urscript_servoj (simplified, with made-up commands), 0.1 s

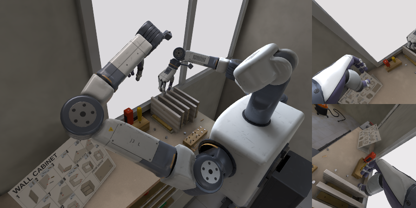R joints 79 43 -77 66 115 -77 -69, 620 -231 285, 0 0 -100, 2 100 0, 27, tips 15 26 124, 24 68 125, 6 67 125, -10 40 66, -21 39 60. L joints 120 35 -80 106 86 -97 70, 503 99 577, 0 0 -100, -100 0 0, 26, tips 15 -26 124, 24 -67 125, 6 -68 125, -10 -40 66, -21 -39 60. Torso joints 918. Base. Camera -71 545 1031, 54 -55 -64, -69 -73 4
right: servoj([1.3824, 0.7441, -1.3478, 1.1571, 2.0062, -1.3501, -1.2126])
right: rq_move(184)
right: set_thumb([0.015, 0.026, 0.124])
right: set_index([0.024, 0.068, 0.125])
right: set_middle([0.006, 0.067, 0.125])
right: set_ring([-0.010, 0.040, 0.066])
right: set_little([-0.021, 0.039, 0.060])
left: servoj([2.0889, 0.6169, -1.3987, 1.8500, 1.4977, -1.6935, 1.2210])
left: rq_move(185)
left: set_thumb([0.015, -0.026, 0.124])
left: set_index([0.024, -0.067, 0.125])
left: set_middle([0.006, -0.068, 0.125])
left: set_ring([-0.010, -0.040, 0.066])
left: set_little([-0.021, -0.039, 0.060])
set_torso([0.918])
set_base([0.000, 0.000, 0.0000])

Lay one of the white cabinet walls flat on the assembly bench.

right: servoj([1.3158, 0.7340, -1.3451, 1.1350, 1.9889, -1.3065, -1.2589])
right: rq_move(206)
right: set_thumb([0.015, 0.031, 0.123])
right: set_index([0.024, 0.067, 0.124])
right: set_middle([0.006, 0.066, 0.124])
right: set_little([-0.021, 0.039, 0.059])
left: servoj([2.0882, 0.6160, -1.3993, 1.8478, 1.4970, -1.6928, 1.2198])
left: set_middle([0.007, -0.068, 0.125])
left: set_little([-0.021, -0.039, 0.059])
set_base([0.000, 0.000, 0.0003])
